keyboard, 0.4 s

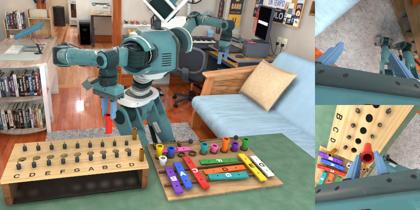R -153 455 906, 1 100 0, -83 1 56, 31. L 428 410 1644, 0 100 0, -51 0 -86, 110. Base. Camera 704, 3 41 91, 100 -6 0

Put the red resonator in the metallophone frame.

R> a92 f5 s33 x7
